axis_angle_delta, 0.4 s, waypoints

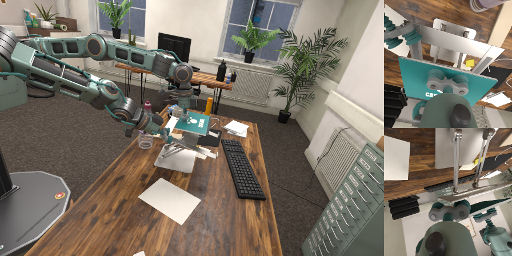R 755 132 805, 75 39 -53, -42 91 8, 0. L 785 236 839, 18 1 -98, -9 100 -1, 0. Camera 942 -505 1191, -15 88 -45, 96 24 15

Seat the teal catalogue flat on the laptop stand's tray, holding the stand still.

right position: -0.1 0.1 -0.3; rotation: -0.62 0.78 0.05 0.9
left position: -0.5 -0.2 -3.1; rotation: -0.24 0.96 -0.12 3.8
